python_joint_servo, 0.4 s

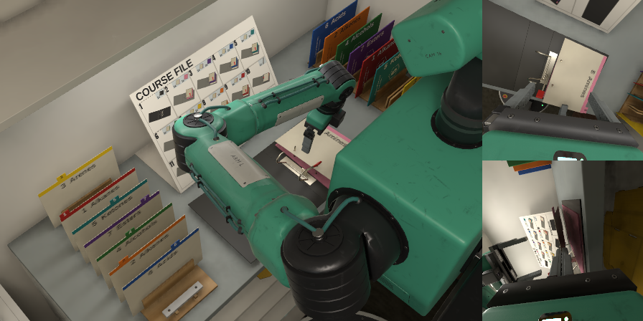R joints 24 53 -112 107 -76 -91 40, 334 -270 890, 99 7 -9, -9 2 -100, 0. L joints 71 -12 -102 84 64 -79 -70, 420 -226 990, 12 -5 -99, 15 -99 7, 110. Torso joints 835. Base. Camera -86 574 2086, 42 -43 -79, -72 -70 0
right.servo_j([0.411, 0.919, -1.960, 1.871, -1.331, -1.583, 0.704])
right.gripper.move(0.000)
left.servo_j([1.231, -0.207, -1.776, 1.472, 1.115, -1.386, -1.227])
left.gripper.move(0.110)
torso.move(0.835)
base.move(0.000, 0.000, 0.000)

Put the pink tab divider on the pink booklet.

right.servo_j([0.413, 0.894, -1.977, 1.821, -1.329, -1.586, 0.733])
right.gripper.move(0.015)
